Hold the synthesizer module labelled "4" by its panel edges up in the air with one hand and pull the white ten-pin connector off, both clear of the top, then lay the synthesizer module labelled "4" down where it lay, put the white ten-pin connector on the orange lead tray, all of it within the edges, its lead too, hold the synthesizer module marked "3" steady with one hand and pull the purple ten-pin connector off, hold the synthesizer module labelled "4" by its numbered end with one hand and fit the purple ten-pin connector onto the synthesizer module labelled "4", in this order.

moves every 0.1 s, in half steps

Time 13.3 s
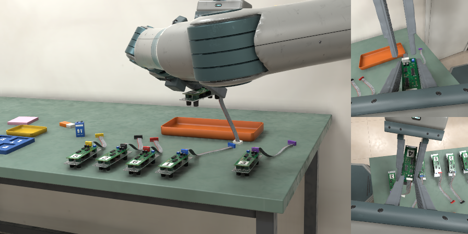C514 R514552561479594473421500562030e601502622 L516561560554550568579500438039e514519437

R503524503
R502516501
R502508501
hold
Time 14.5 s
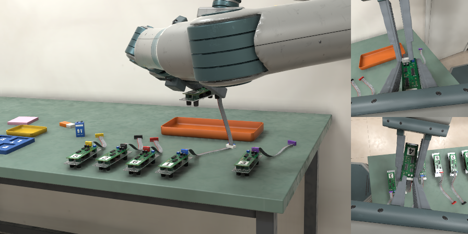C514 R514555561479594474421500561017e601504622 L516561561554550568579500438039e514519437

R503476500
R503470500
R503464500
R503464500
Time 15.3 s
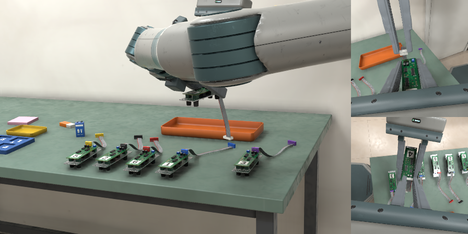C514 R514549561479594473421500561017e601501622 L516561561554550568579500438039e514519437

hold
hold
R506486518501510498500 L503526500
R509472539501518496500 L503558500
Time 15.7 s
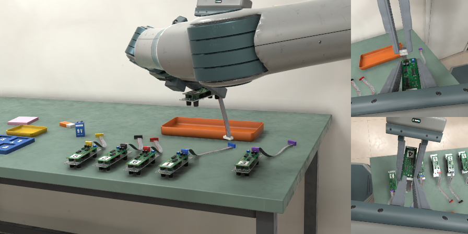C514 R515549562479594474422500562017e601500622 L516562560554550568579500438039e514519437

R511458561502528494500 L503596500e504550517
R512456573501532493500 L502618501e509562518
R513460581502538491500 L502632501e511570525
R513468587502540491500 L504638501e514576527
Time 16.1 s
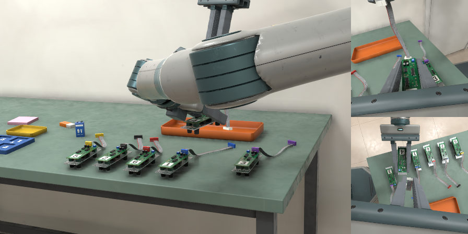C514 R516542573478595478434502575017e605495626 L516580561554550568578500438039e515529439

R517488595505542491500 L503630500499498502500e514574530
R518504604505544491500 L503618500e515566528
R518516609505546491500 L502588501e513550524
R518522612503548490500 L503560500e509534521
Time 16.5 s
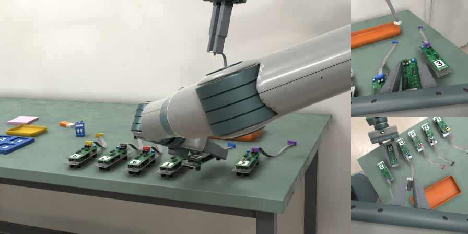C514 R518542590479597486455503589017e610493631 L516601561554550568579500438039e518540443

R517522611503548490500 L503530500
R518522609503546490500 L503512500499500502515
R518522609506546490500
R518524609506546490500
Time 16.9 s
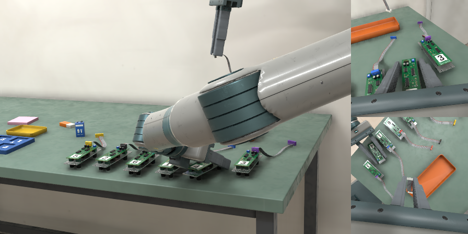C514 R520546608482598493481504598017e614494634 L516605561553550568579500439054e519542444

R518532604505546491500
R515544594505544491500 L500494497
R513574571504540493500 L495472491
R506598552504534493500 L488444480
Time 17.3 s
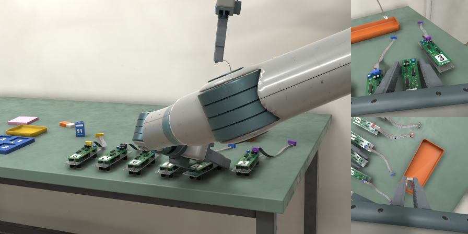C514 R522553624487599499507502600017e616496636 L516604560553550568579500439054e518541443

R489606541504524495500 L480416470
R468596544504516498500 L481404466500498500500
R447582554503510503500 L502416476500494500500e495454456
R430574564503504505500 L529440488501488498500e500464450
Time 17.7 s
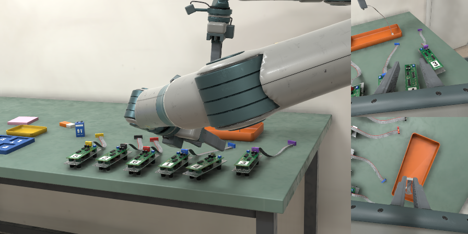C514 R518571632490599502519500598017e611505633 L513590556552551569580500440054e517534436

R423580564507502514500 L569470505500478500500
R425588555510500519500 L596488516500472500500
R434596541513500524500 L613502524500468500500
R445598532514500527500 L609510526503470500500
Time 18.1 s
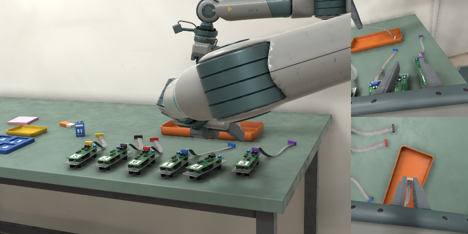C514 R505585642482598506520498598017e602514623 L526587557541551575588500452054e518529427

R455592522513500524500 L583524525503478500500
R466582516510500522500 L553538524
R475566511509500518500 L527532517
R484554507507500514500
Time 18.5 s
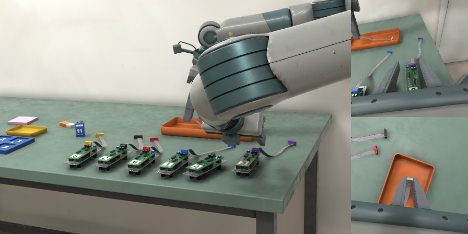C514 R498600645470595512521494598017e602523622 L537593561534550580592500461054e518529428

R492532504505500509500 L506504502500500500500
R500516500
L503498500
R504498498
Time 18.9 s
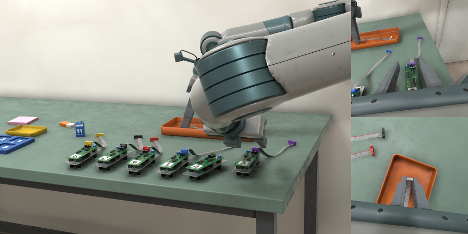C514 R497605645467593514521493597017e603526622 L537593562534550580592500461054e518529428

hold
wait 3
R504496498
R503496497
hold
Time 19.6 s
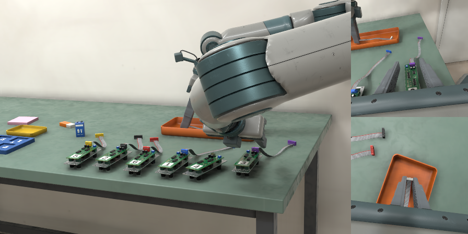C514 R497605645467593514521493597017e603526622 L537593562534550580592500461054e518529428

R504496498
hold
hold
hold
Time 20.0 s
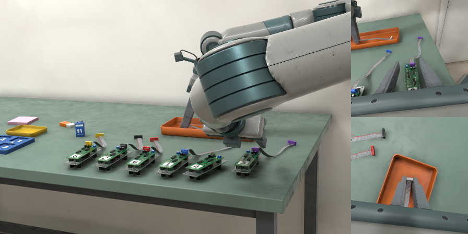C514 R497605645467593514521493597017e603526622 L537593562534550580592500461054e518529428

R503498500500500500515
hold
hold
hold
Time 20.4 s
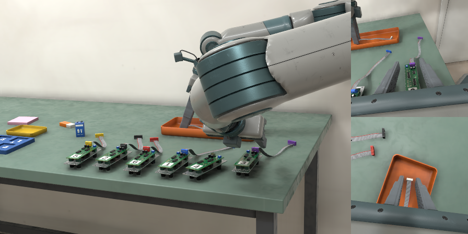C514 R497605645467593514521493597032e603526622 L537593562534550580592500461054e518529428

R504484498
R506458500
R507428495499498502497
R512404489500494500500
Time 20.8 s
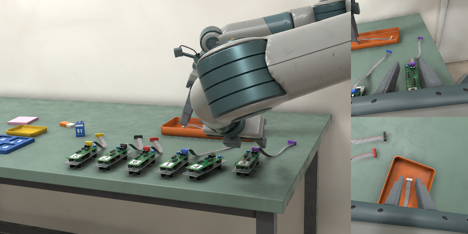C514 R497599645466593514521493597031e604523624 L537593562534550580592500461054e518529428

R520406473500488500500
R531426450498476499500
R542456431498466499500
R551482417497458497500
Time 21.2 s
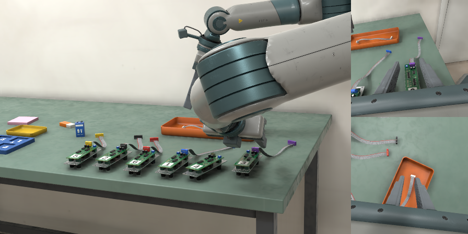C514 R501587638465593510510493599029e610516631 L537593562534550580592500461054e518529428

R553494409497454497500
R556498406497452497500
R555500403497452497500
R555500403496452499500e526500522
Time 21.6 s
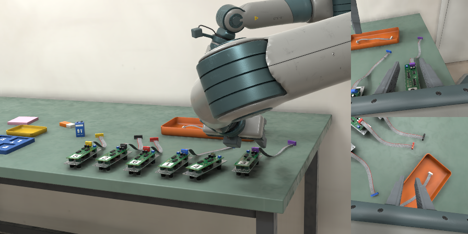C514 R509586623465594500483494598029e617516638 L537593562534550580592500461054e518529428

R555502403497452497500e523504516 L505506504
R555502403495452496500e517504511 L507522511
R556502406497450497500 L510538516
R554502404495450496500 L512548520
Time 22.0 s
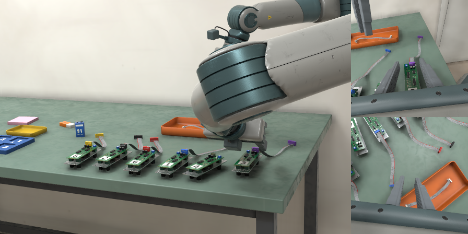C514 R518586607467594489457495590029e621516641 L538596563534550580592500461054e518532430

R556500406497452497500 L510546519500500500500
R554500404497452497500 L510542516
R556500406497452497500 L507530511
R555500403497452497500 L505518507
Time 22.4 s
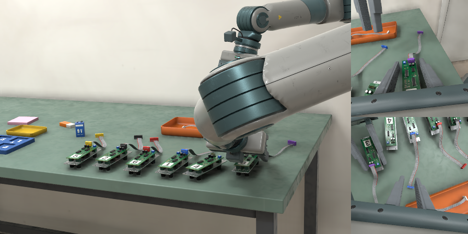C514 R527587591473594480433497575029e623517642 L539604566534550580592500461054e519538434

R555500403497452497500 L502506501500500500460
R554500404497452497500 L503500500500500500460
R553504409497456497500 L503498500500500500460e498498506
R548514415497460497500 L503498500500500500490
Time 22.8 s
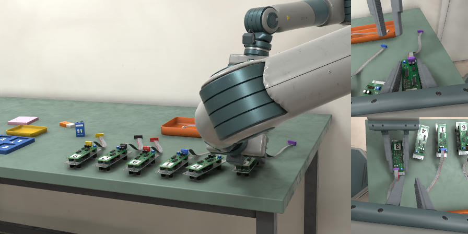C514 R536587575481594472416498554029e621518640 L539605566534550580592500461039e519538434

R536526429498468499500 L502498501500500500490
R522540448498478499500 L502498501500500500490
R510540472498488499500
R506528487 L503498500
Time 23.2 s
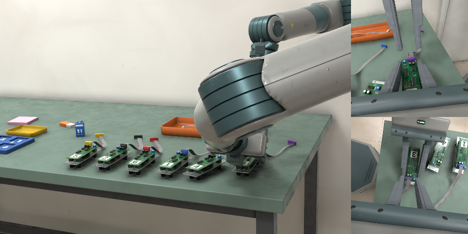C514 R541593565486594469408500540029e618523638 L539605566534550580592500461039e518537434

R503512497
hold
hold
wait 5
R500498500
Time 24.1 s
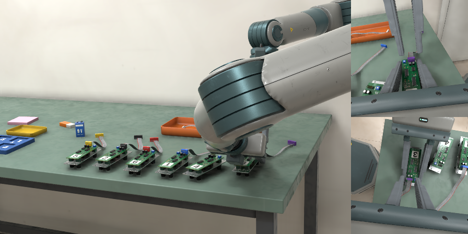C514 R541595565486594469408500540029e618524637 L539605566534550580592500461039e518538434

hold
hold
hold
R503506500
R502512501
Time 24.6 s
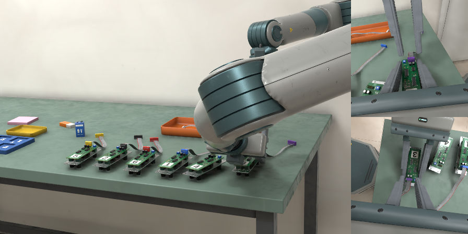C514 R540595565486594469408500540029e618524637 L539605566534550580592500461039e518538434

R503518503e501508498
R502518501e501508498
R503518500e500508497
R503516500
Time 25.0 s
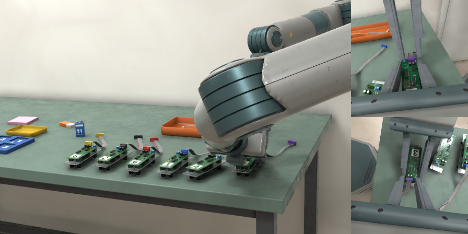C514 R540598565486594468408500540029e618525637 L539605566534550580592500461039e518537434

R503510500
hold
hold
R502498501500498500471
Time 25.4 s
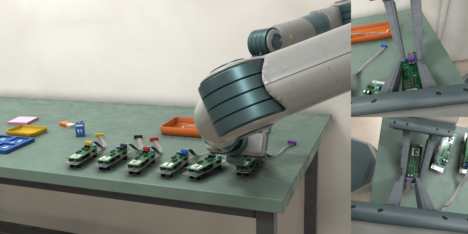C514 R540600565486594469408500540028e618526637 L539605566534550580592500461039e518537434

hold
hold
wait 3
R503492500
R503484500
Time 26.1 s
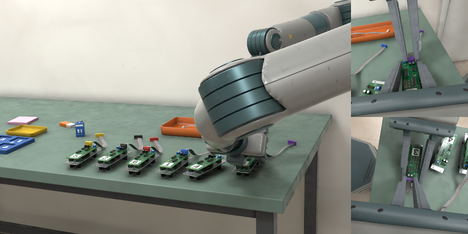C514 R540599565487594468408500539017e618526637 L539605566534550580592500461039e518537434

R503478500
R503470500
R502452501499500502500
R500436503
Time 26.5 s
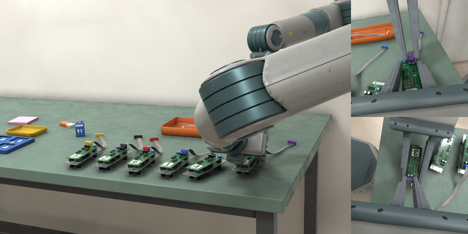C514 R540596565487594469408500539017e618524637 L539605566534550580592500461039e519538434

R489436504500506500500
R472448500500510500500 L502498501500500500515
R437464491500520500500
R408482485500526500500
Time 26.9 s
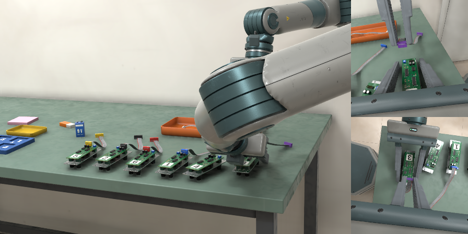C514 R536586565485594469410500544017e615519636 L539605566534550580592500461054e519538434

R390494478500532500500
R390502478502530501500 L500494497
R416514485500524503500 L496478483
R445522491500516503500 L489460467
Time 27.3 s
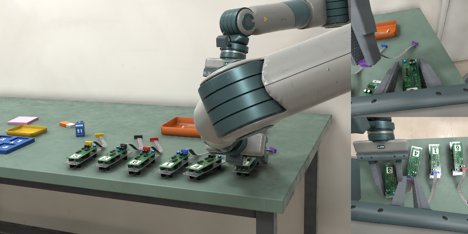C514 R518587562481594472419501558017e604518625 L539604566534550580592500461054e519537434

R476520498500510503500 L478436445
L471420432
L460420427497502503500
L448430431493506505497
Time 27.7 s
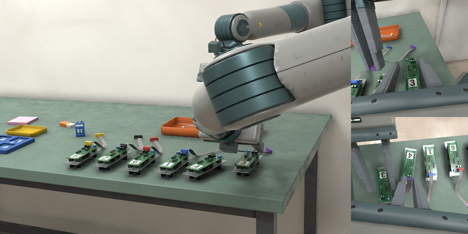C514 R515589561479594473421500561017e603520623 L534593555534550580592500461054e520530422

R502500501 L427456444488514508500
L404478456481522510500
L389494462476528513500e479472550
L382500466474528515500e475468568
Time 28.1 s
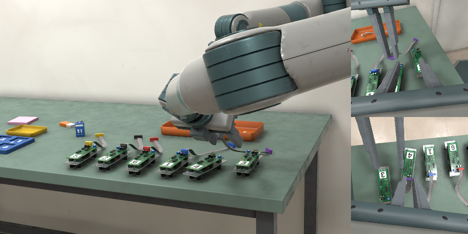C514 R514590561479594473421500561017e602520623 L519588546539559571587501451051e519524421

L395506469477526515500
L413516476480522512500
L447530489485516508500
L474538499
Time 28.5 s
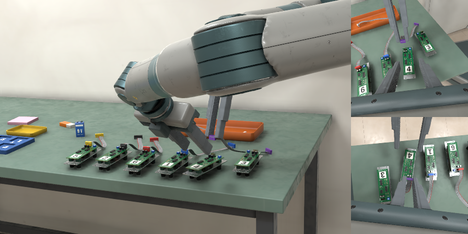C514 R514589561479594473421500561017e602520623 L503590542543569558580500440051e516521431

L495532503
hold
hold
hold
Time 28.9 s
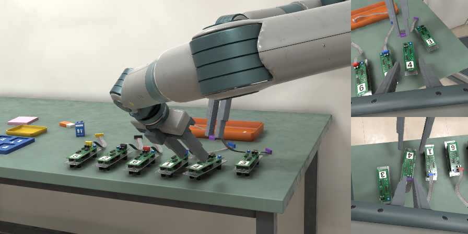C514 R514589561479594473421500561017e603520623 L502594542543570556579500439051e515523434

R503498500
hold
hold
R503504500 L505516504
R503510500 L506532505
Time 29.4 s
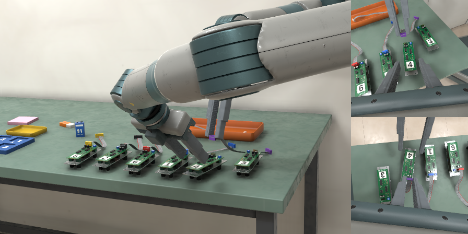C514 R514590561479594473421500561017e602520623 L502596542543571556579500439051e515523434

R503518500 L509544508
R503520500 L508544509
R503520500 L508540509
R504518498 L508532506
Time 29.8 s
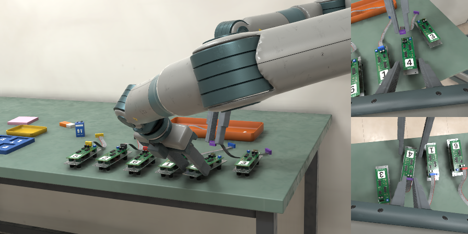C514 R514594561479594473421500561017e603522622 L503603544543571556579500439051e516528436

R504516498 L506520505
R504514498
R503508500
hold
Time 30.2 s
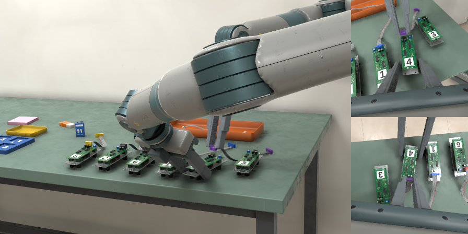C514 R515596561479594473421500561017e603524622 L503605544543571556579500439051e516530437

hold
L503496500499500502460
L503496500499500502460
L503498500500500500460
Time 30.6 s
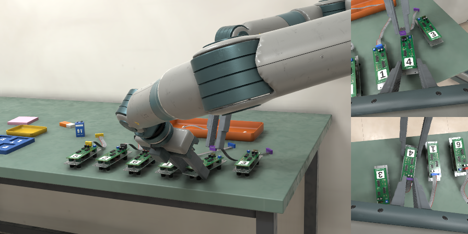C514 R515596561479594473421500561017e603524622 L503605544543571556579500439039e516529437

L503498500500500500490
L503498500500500500490
L503498500499500502490
hold
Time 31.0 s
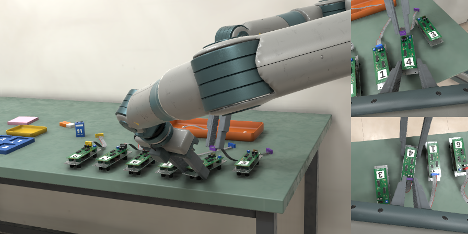C514 R515596561479594473421500561017e603524622 L503605544543571556579500439039e516529437

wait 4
R503502500
R503504503
R503508503
R503508503
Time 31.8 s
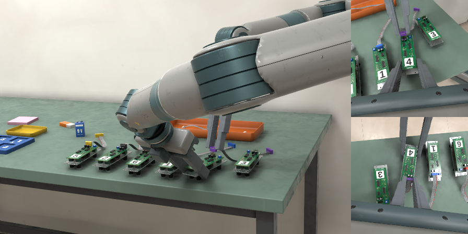C514 R515597561479594473421500561017e603525622 L503605544543571556579500439039e516529437

R503510500
R503508500
R503510500
R503512500
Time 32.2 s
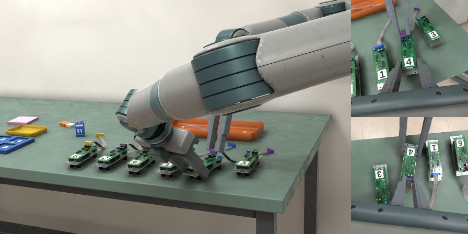C514 R515598561479594473421500561017e603526622 L503605544543571556579500439039e516529437

R503514500
R503516500
R503518500
R503520500
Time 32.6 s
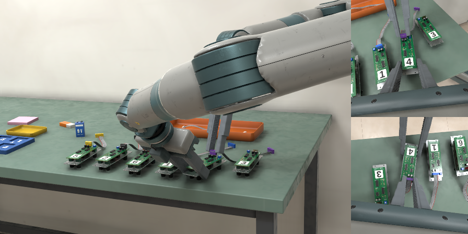C514 R515599561478594472421500561017e603526622 L503605544543571556579500439039e516529437

hold
L502498501
R503506500
R503500500
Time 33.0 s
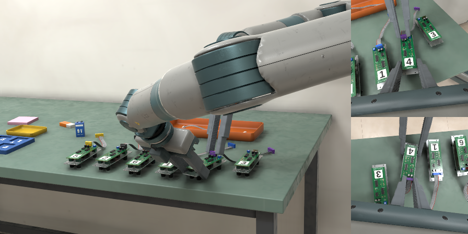C514 R515600561478594472421500561017e603527622 L503605544543571556579500439039e516529437

R503494500e494490495
R503488500
hold
hold
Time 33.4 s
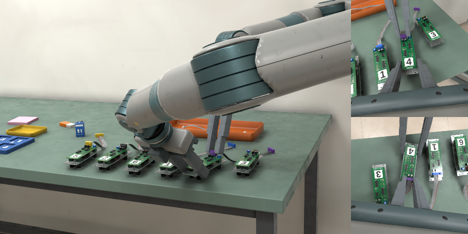C514 R514599561479594473421500562017e602525622 L503605544543571556579500439039e516529437

hold
L503500500499500502500
hold
hold
R503494500497500500513 L503502500499500502512
